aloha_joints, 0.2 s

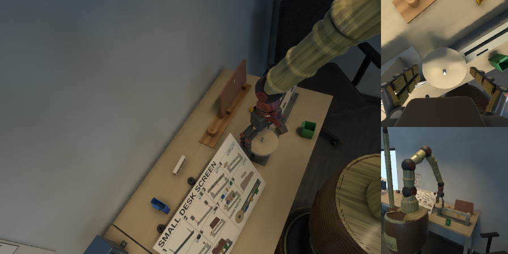R joints 11 0 42 109 1 29 17, 444 -79 142, 0 1 -100, -49 -87 -1, 132. Torso joints 249. Base. Camera 306 396 929, 43 -42 -80, -83 -53 -18
[0.198, 0.002, 0.726, 1.910, 0.018, 0.498, 0.301, 1.00, 0.249, 0.000, 0.000, 0.000]

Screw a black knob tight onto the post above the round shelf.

[0.198, -0.013, 0.712, 1.914, 0.017, 0.524, 0.302, 1.00, 0.249, 0.000, 0.000, 0.000]
